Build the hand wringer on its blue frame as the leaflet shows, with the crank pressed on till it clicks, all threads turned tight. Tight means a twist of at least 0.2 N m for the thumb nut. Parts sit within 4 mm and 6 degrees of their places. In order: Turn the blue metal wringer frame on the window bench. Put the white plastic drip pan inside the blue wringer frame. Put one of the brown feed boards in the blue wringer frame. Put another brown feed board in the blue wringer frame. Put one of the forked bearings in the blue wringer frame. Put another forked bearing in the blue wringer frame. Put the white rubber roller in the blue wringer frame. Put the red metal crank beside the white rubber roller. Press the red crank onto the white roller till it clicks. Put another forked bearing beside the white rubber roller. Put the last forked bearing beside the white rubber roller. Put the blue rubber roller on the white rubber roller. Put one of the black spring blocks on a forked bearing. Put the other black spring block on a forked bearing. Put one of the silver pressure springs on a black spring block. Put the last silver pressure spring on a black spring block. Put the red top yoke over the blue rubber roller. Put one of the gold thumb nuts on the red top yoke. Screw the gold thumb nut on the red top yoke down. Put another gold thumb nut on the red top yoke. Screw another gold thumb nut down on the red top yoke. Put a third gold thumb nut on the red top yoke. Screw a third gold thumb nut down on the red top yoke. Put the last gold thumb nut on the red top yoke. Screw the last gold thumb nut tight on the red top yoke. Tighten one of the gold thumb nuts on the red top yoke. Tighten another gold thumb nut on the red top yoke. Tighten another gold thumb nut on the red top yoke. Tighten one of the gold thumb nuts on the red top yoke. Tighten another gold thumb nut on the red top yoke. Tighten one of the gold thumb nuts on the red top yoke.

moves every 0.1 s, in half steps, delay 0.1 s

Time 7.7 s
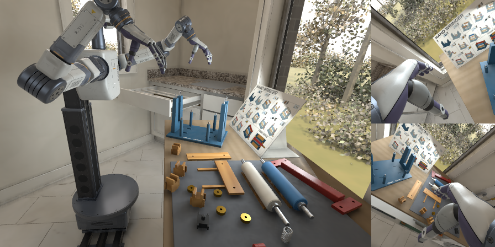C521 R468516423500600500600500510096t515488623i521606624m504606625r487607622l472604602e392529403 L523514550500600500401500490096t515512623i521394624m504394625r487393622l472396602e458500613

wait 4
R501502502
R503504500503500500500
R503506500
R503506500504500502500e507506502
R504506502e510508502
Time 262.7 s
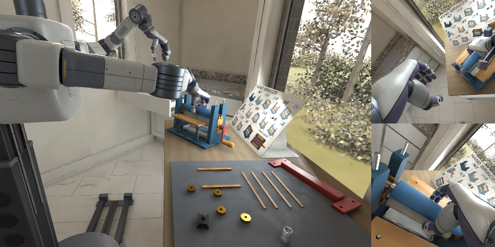C521 R523572495509599509572488568057t515511625i523583626m507583626r490540564l478539558e489520391 L468510520500600500412500453042t515482625i521425625m504424625r488424622l473422609e385503546

R500498500r500500502
R500486500r500500502l501500501
R500468500
R500446500
R500434500e506460501
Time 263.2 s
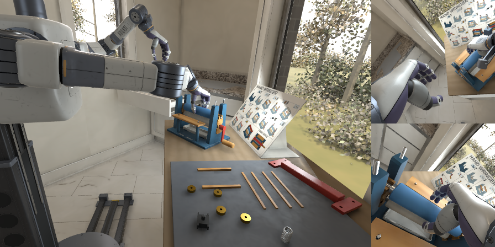C521 R523567495509599509572488568057t515511625i523583626m507583626r490540566l479539559e489518391 L469510520500600500412500453042t515482625i521425625m504424625r488424622l473422609e385503546

R500438500
R502452499
R500472497
hold
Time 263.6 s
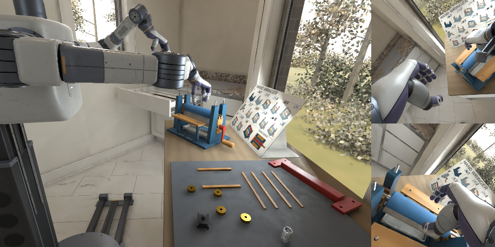C521 R523557495509599509572488568057t515511625i523583626m507583626r490540566l479539559e490512391 L468510520500600500412500453042t515482625i521425625m504424625r488424622l473422609e385503546

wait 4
R501502502
hold
hold
R500502500
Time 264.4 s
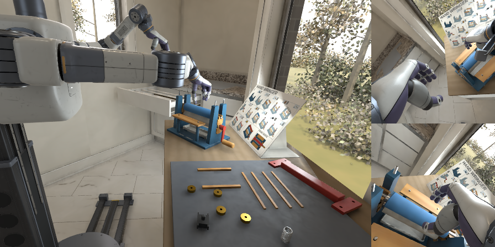C521 R523557495509599509572488568057t515511625i523583626m507583626r490540566l479539559e490512391 L468510520500600500412500453042t515482625i521425625m504424625r488424622l473422609e385503546

hold
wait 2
Rt500498500i499503500m499495498
Rt500491501i497511501m498481489
Rt500482500i494518500m499468472
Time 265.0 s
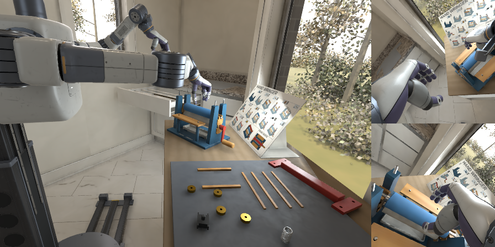C521 R523558495509599509572488568057t515510625i523585626m506580624r490540566l479539559e490512391 L468510520500600500412500453042t515482625i521425625m504424625r488424622l473422609e385503546

Rt500480498i493518497m500468460
Rm503481463
Rm501494478
Rm500499491
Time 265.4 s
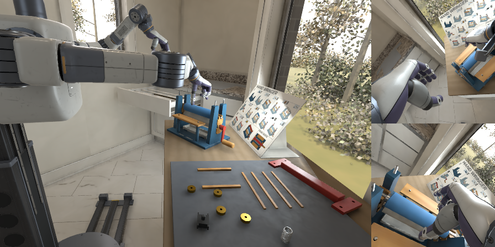C521 R523558495509599509572488568068t515490623i516601625m506544580r490540566l479539559e490512391 L468510520500600500412500453042t515482625i521425625m504424625r488424622l473422609e385503546

Rm500500497
hold
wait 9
R500470490499496498500t500517501i499489500
R498446476499490498500
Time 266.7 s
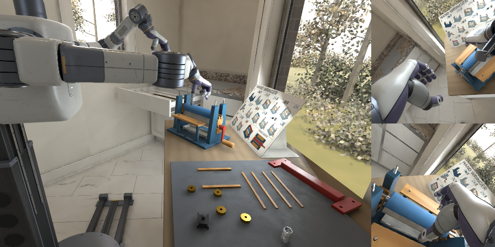C521 R523557494509599509572488568064t515492624i515599626m506544575r490540566l479539559e490512390 L468510520500600500412500453042t515482625i521425625m504424625r488424622l473422609e385503546

R498448447499478496500t500515501i500490500
R496476423496466495500t500513500i500491499e535488404
R498504406495460494500t500514500i500489500
R498518403495458494500t500513500i500488500
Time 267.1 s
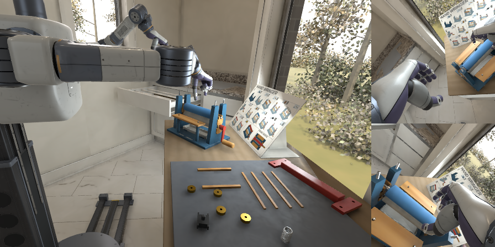C521 R523550482511599508558487581036t515513624i515584625m506544575r490540566l479539559e496509375 L468510520500600500412500453042t515482625i521425625m504424625r488424622l473422609e385503546

R497526404493458495500t500510500i500488500
R496526407493458495500t500509500i500488500
R496524407493460495500t501500500i501496500e505514402
R495526406495460494500t501512497i502486497m500500498r500500498l500500499e501512406
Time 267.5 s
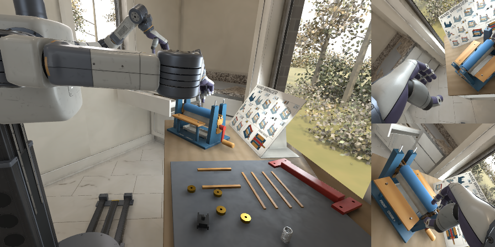C521 R522555464512599507533489594019t515523624i515571625m506544575r490540566l479539559e499513356 L468510520500600500412500453042t515482625i521425625m504424625r488424622l473422609e385503546

R497526404496458495500t500502499i500496499m500500499r500500501l500499500e495514406
R497526404496458495500t501515496i502485496m500500498r500500499l500500499e490516410
R498526406496458495500t500498501i499503501m500500501r500500501l500500501e486518413
R496526407496458493500t501507499i501494499m500500499r500500499l500500499e482518419
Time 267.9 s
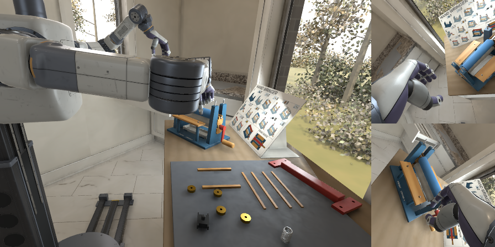C521 R521560446514599509507490599004t516533622i517560623m506543573r490540565l478539559e497515338 L469510520500600500412500453042t515482625i521425625m504424625r488424622l473422609e385503546

R497526404498458491500t499493502i498507502m500500502r500500501l501500501
R497526404498458491500i499505502m500500501
R497526404499458493500
R497526404499458493500
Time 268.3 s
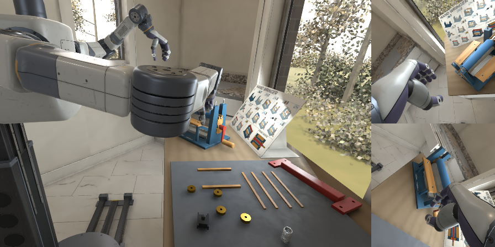C521 R521564428517598512479492597013t515527624i515567626m506543574r490540566l479539560e493520323 L468510520500600500412500453042t515482625i521425625m504424625r488424622l473422609e385503546

R497528404499458493500
R497526404499458493500e469510440
R498526406499458493500
R498526403501458492500
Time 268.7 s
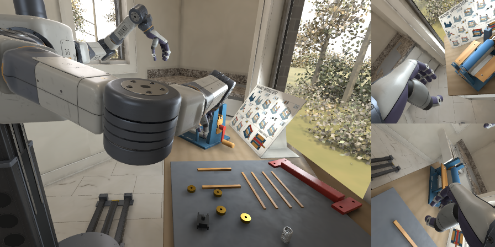C521 R520569410517597516454493588014t515526624i515567626m506543574r490540566l479539560e487523312 L468510520500600500412500453042t515482625i521425625m504424625r488424622l473422609e385503546

R498526406501458492500
R497526404501458492500
R498526406502458493500
R497526404503460495500
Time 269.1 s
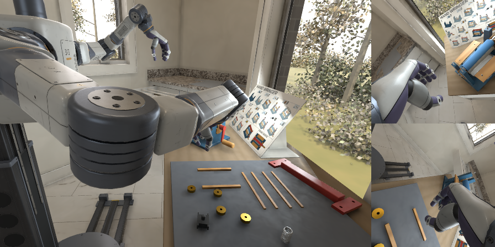C521 R519574393517596522431495572014t515526624i515567626m506543574r490540566l479539560e481525303 L468510520500600500412500453042t515482625i521425625m504424625r488424622l473422609e385503546

R498528403503458495500e475500469
R498528406503458495500e477496472
R499526405505458493500e480496475
R499526405505460493500e482498478
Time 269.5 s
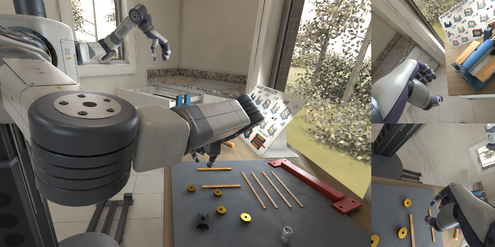C521 R518579375514594530414496551014t515526624i515567626m506543574r490540566l479539560e476525298 L468510520500600500412500453042t515482625i521425625m504424625r488424622l473422609e385503546

R499526405505458493500e481498480
R498526406503458495500e484498484
R498526409503460495500e486498486
R499524413503462495500
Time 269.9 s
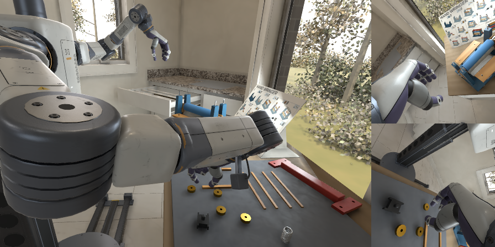C521 R518584357509593536404499527014t515526624i515567626m506543574r490540566l479539560e473524294 L468510520500600500412500453042t515482625i521425625m504424625r488424622l473422609e385503546

R500520430505470496500
R499514452503478497500
R500508474
hold
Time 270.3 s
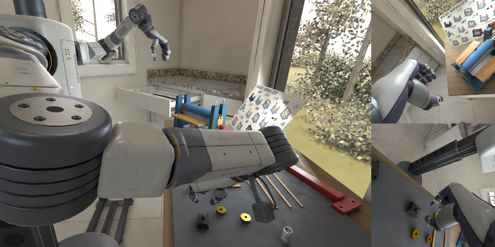C521 R517587347504592539401500511014t515526624i515567626m506543574r490540566l479539560e471525293 L468510520500600500412500453042t515482625i521425625m504424625r488424622l473422609e385503546

hold
hold
R501514502
R501530502497498500500
R500542500
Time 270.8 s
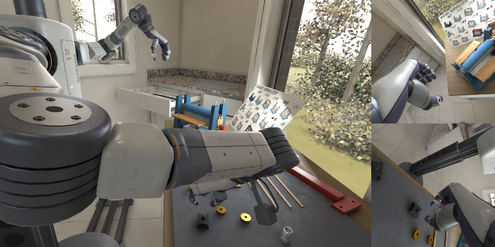C521 R518588346505592539401500511014t515526624i515567626m506543574r490540566l479539560e472525293 L468510520500600500412500453042t515482625i521425625m504424625r488424622l473422609e385503546

R500544500
R502540499
R500532500
R500518500
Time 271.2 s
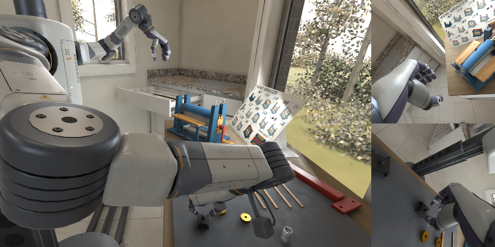C521 R518596346504592538401500510014t515526624i515567626m506543574r490540566l479539560e473528295 L468510520500600500412500453042t515482625i521425625m504424625r488424622l473422609e385503546

hold
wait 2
R500500500
Rt500505500i500493499
hold
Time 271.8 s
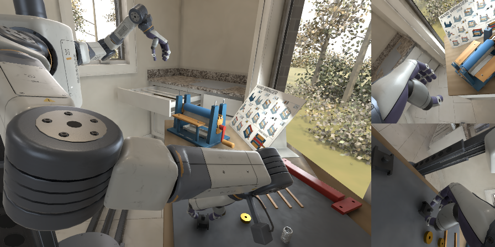C521 R518598346504592538401500510014t515526624i515567626m506543574r490540566l479539560e473529295 L468510520500600500412500453042t515482625i521425625m504424625r488424622l473422609e385503546

Ri500494500
Rt500503500i500496500
Rt500503500i500496500
Rt500503500i501495500
